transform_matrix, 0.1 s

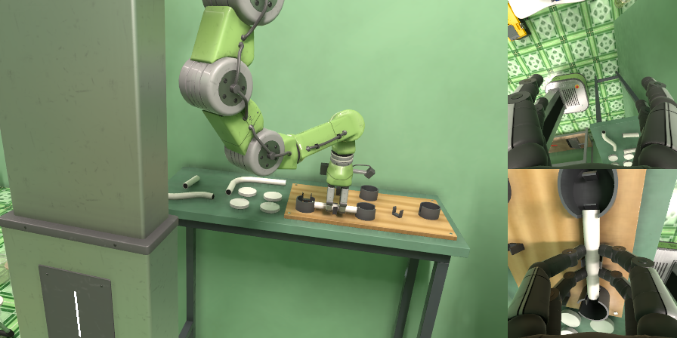R 429 -397 35, 22 0 -98, -97 -6 -22, 12, tips 19 -14 145, 18 14 146, -18 14 146, -18 -14 146. L 376 482 226, 0 0 -100, 98 -20 0, 126, tips 18 74 147, 18 -74 147, -18 -74 147, -18 74 147. Base. Camera -661 -415 512, 92 22 -34, 25 -97 5
right matrix: 0.062 -0.974 0.216 0.429 -0.998 -0.063 0.004 -0.397 0.010 -0.216 -0.976 0.035; gripper: 0.012; thumb: 0.019 -0.014 0.145; index: 0.018 0.014 0.146; middle: -0.018 0.014 0.146; ring: -0.018 -0.014 0.146
left matrix: 0.199 0.980 -0.002 0.376 0.980 -0.199 0.002 0.482 0.001 -0.002 -1.000 0.226; gripper: 0.126; thumb: 0.018 0.074 0.147; index: 0.018 -0.074 0.147; middle: -0.018 -0.074 0.147; ring: -0.018 0.074 0.147
base: 0.000 0.000 0.000

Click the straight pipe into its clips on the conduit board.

right matrix: 0.062 -0.974 0.217 0.429 -0.998 -0.063 0.002 -0.397 0.012 -0.216 -0.976 0.036; gripper: 0.009; thumb: 0.019 -0.015 0.145; index: 0.018 0.015 0.147; middle: -0.018 0.015 0.146
left matrix: 0.198 0.980 -0.002 0.375 0.980 -0.198 0.000 0.482 0.000 -0.002 -1.000 0.225
